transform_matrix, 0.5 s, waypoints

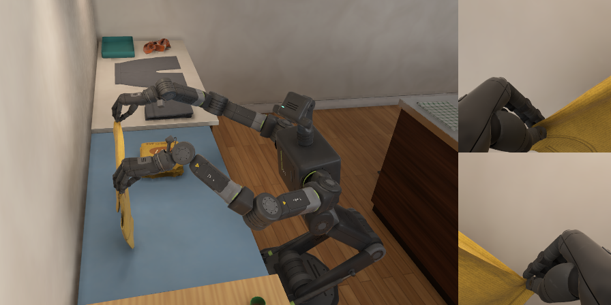R 776 -222 376, 53 0 -85, 85 0 53, 0, tips 12 41 124, 22 49 125, 1 52 127, -12 47 122, -28 49 109. L 774 210 377, 52 0 -85, -85 0 -52, 0, tips 15 -37 125, 21 -52 126, 4 -53 127, -12 -47 122, -27 -49 109. Base. Camera 730 1217 1153, -23 -80 -55, -97 24 6
right matrix: -0.002 0.851 0.526 0.776 1.000 0.003 -0.001 -0.222 -0.002 0.526 -0.851 0.376; gripper: 0.000; thumb: 0.012 0.041 0.124; index: 0.022 0.049 0.125; middle: 0.001 0.052 0.127; ring: -0.012 0.047 0.122; little: -0.028 0.049 0.109
left matrix: -0.003 -0.853 0.523 0.774 -1.000 0.002 -0.002 0.210 0.000 -0.523 -0.853 0.377; gripper: 0.000; thumb: 0.015 -0.037 0.125; index: 0.021 -0.052 0.126; middle: 0.004 -0.053 0.127; ring: -0.012 -0.047 0.122; little: -0.027 -0.049 0.109
base: 0.000 0.000 0.000

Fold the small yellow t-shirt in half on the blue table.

right matrix: -0.002 0.821 0.571 0.785 1.000 0.004 -0.002 -0.222 -0.004 0.571 -0.821 0.397; thumb: 0.020 0.080 0.102; index: 0.018 0.027 0.114; middle: 0.005 0.038 0.119
left matrix: -0.003 -0.818 0.575 0.784 -1.000 0.002 -0.003 0.210 0.001 -0.575 -0.818 0.399; thumb: 0.020 -0.078 0.103; index: 0.018 -0.027 0.114; middle: 0.005 -0.039 0.119; little: -0.028 -0.049 0.109
